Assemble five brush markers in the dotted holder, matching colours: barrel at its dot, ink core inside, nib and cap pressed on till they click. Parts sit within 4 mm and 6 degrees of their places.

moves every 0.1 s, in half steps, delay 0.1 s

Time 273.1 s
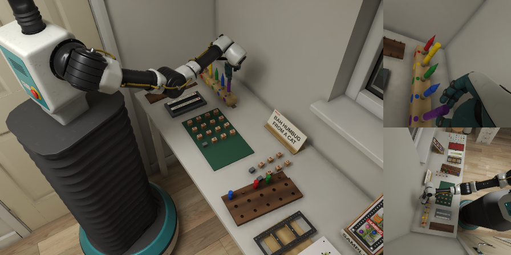C547 R528733540499600499502501600029t515524624i524569625m506569625r490541558l478540552e466681471

R492462440500494500500r500499504
R492482408500486500500r500500503
R489502386500476500500r500500502l500500502
R489518374500466500500r500500502
R487520374500460502500r500500502l500500502
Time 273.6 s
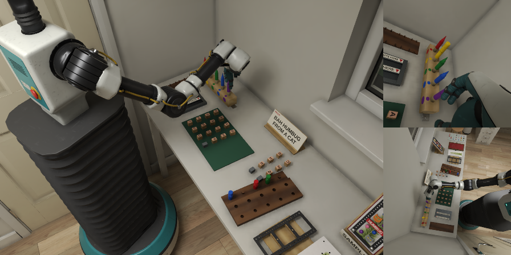C547 R527730517501600499486501599034t515522625i524571625m506572626r490540563l479539557e467691450

R487522372498456502500r500500502
R487522374500454502500r500500502l500500502
R488522372500454502500r500500502
R488520372500454502500
R489520374500454500500
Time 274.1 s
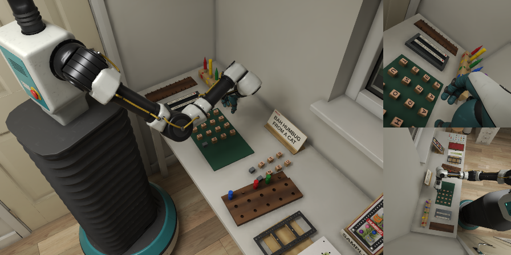C547 R524737481500600499445501584034t515522625i524571625m506572626r490540566l478539560e472690424

R488522372500454500500
R488522372500456500500
R488520372500456502500
R489520374500454502500
R489522374500454500500
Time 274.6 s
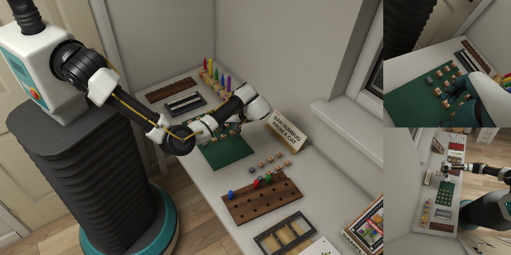C547 R521742452500600500419500559034t515522625i524571625m506572626r490540566l478539560e474684404

R489522374498454500500
R487520374498456500500
R487520374500460500500
R487520376500466500500
R489520384498476500500
